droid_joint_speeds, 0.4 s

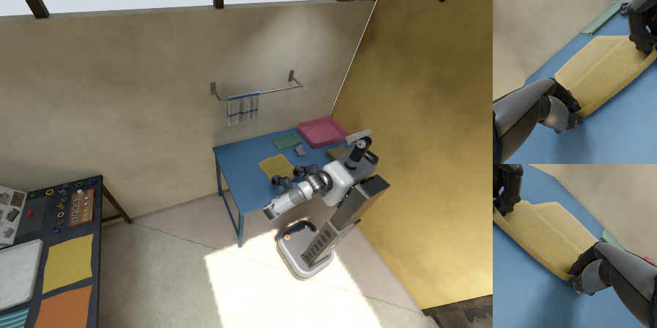R joints -5 25 -53 111 -23 -64 57, 419 -49 19, 7 0 -100, 99 11 7, 0, tips 17 42 123, 25 60 124, 6 59 124, -13 54 121. L joints 7 59 -64 120 -14 -54 82, 419 155 20, 8 -1 -100, -99 10 -8, 2, tips 18 -41 123, 25 -58 124, 6 -60 125, -13 -53 121. Torso joints 739. Base. Camera -345 946 1469, 56 -35 -75, -48 -87 5

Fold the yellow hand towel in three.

[0.00, 0.00, 0.01, 0.08, 0.02, -0.07, -0.04, 1.00, 0.000, 0.000, 0.000, 0.000, 0.000, 0.000, 0.000, 0.000, 0.000, 0.000, 0.000, 0.000, 0.01, 0.04, 0.02, 0.09, 0.05, -0.05, -0.03, 1.00, 0.000, 0.000, 0.000, 0.000, 0.000, 0.000, 0.000, 0.000, 0.000, 0.000, 0.000, 0.000, 0.000, 0.000, 0.000, 0.000]
